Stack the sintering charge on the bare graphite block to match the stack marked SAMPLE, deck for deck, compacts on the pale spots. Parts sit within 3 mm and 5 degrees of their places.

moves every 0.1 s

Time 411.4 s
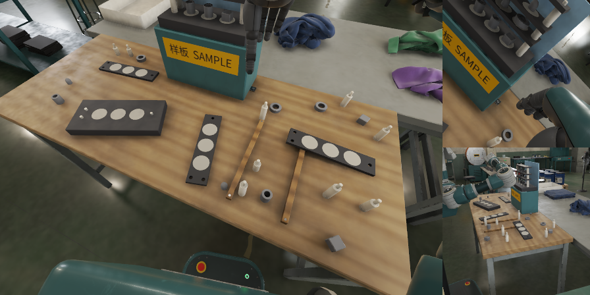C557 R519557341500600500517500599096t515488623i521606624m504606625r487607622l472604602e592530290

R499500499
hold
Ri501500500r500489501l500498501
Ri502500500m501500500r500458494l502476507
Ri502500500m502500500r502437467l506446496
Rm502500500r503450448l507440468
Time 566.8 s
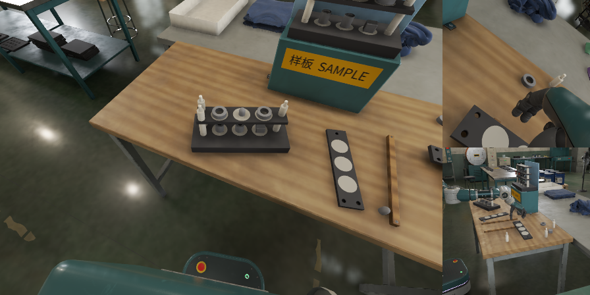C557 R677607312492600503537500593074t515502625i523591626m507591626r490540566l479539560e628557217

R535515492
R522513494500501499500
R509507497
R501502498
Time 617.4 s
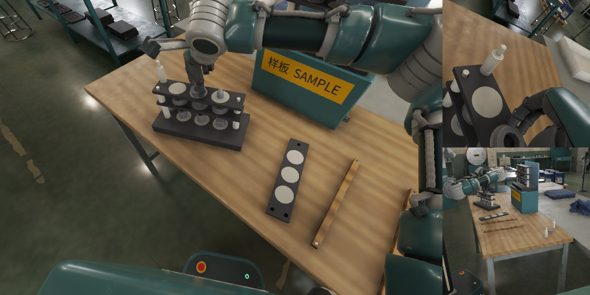C557 R486589353500600500466500594034t515521624i523571625m506570625r490543556l478542551e575538301

hold
R499501499
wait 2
R499501499t500516496i499492498m500493497
Rt500505499i500497499m500497499
Rt500499500i500501500m500501500
Rt500499500i500501500m500501500
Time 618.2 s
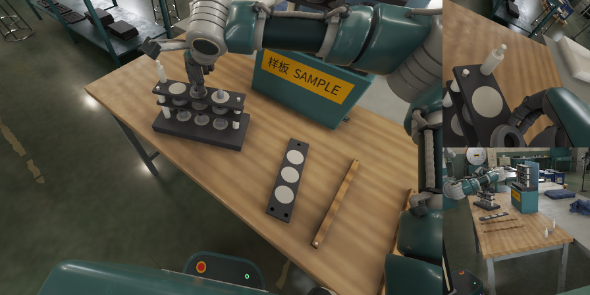C557 R486589353500600500466500594038t514520624i524572625m506572625r490543556l478542551e575538302

R499500499t500498500i500502500m500502500
R499497499t500498500i500502500m500502500
R500489498t500495500i500506500m500506500r500499501l500499501
R504481497t500493500i500508500m500508500r500499502l500500503
R519479492500501500500t501495500m500507500r500498506l500498505
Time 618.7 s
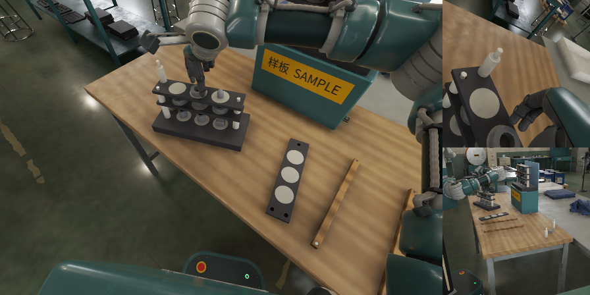C557 R487585352500600500466500594048t514515624i524578625m506578625r490542557l478541552e576536301

R535482487r500499504l500499503e531491483
R547488483500503500500r500499506l501498504e540494477
R551494481500504500500r500499505e544499473
R553500481499505500500r500499503l501499503e544505470
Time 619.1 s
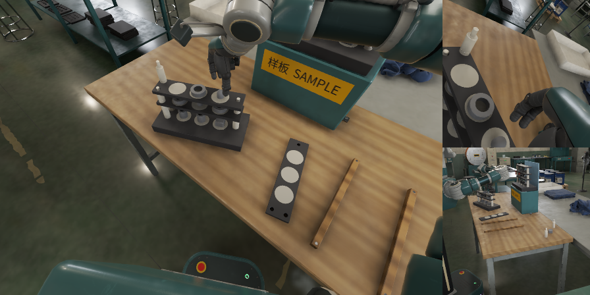C557 R505580346500600501470499595054t515512624i524581625m506581625r490541564l479539557e591534292

R553502481499506499500r500500502e542507468
R552504481499507499500e540507465
R551504481500507500500l500500501e538508462
R552505482500507500500e536510459
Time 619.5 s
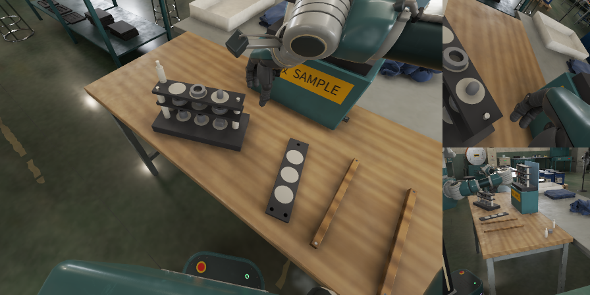C557 R527581339500600500479499598054t515512624i524581625m506581625r490540566l479539559e608537277

R553506482499507499500
R553505483499508499500
R553505483499508499500
R553505484500507500500
